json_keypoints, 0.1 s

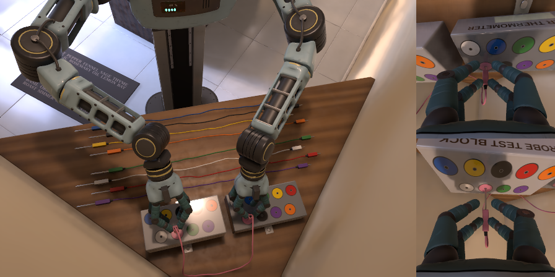R 686 -144 140, 69 7 -72, -9 100 0, 18, tips 19 -17 131, 19 17 131, -19 11 129, -19 -11 130. L 685 58 85, 46 -5 -89, 8 100 -1, 18, tips 19 17 131, 19 -17 131, -19 -11 130, -19 11 130. Base. Camera 819 -126 906, -40 13 -91, 22 98 5
{"right": {"points": [603.7, -151.6, 226.6, 688.2, -162.7, 139.9, 684.7, -124.8, 140.1], "thumb": [18.6, -17.1, 130.7], "index": [18.6, 17.1, 131.0], "middle": [-18.6, 11.1, 129.2], "ring": [-18.6, -11.3, 129.7]}, "left": {"points": [629.3, 64.0, 191.4, 686.3, 77.5, 84.9, 683.1, 39.1, 85.3], "thumb": [18.6, 17.4, 131.4], "index": [18.6, -17.3, 131.2], "middle": [-18.6, -11.2, 129.7], "ring": [-18.6, 11.1, 129.7]}, "base": [0.0, 0.0, 0.000]}

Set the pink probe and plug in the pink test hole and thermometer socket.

{"right": {"points": [603.9, -151.4, 223.0, 688.4, -162.6, 136.3, 684.8, -124.6, 136.4], "thumb": [18.6, -16.8, 130.7], "index": [18.6, 16.9, 131.0], "middle": [-18.6, -8.5, 118.6], "ring": [-18.6, 9.3, 118.9]}, "left": {"points": [628.5, 63.9, 185.7, 685.5, 77.3, 79.3, 682.3, 39.0, 79.7], "thumb": [18.6, 17.9, 131.3], "index": [18.6, -17.7, 130.8], "middle": [-18.6, 9.3, 119.0], "ring": [-18.6, -9.5, 119.1]}, "base": [-0.1, -0.1, 0.000]}
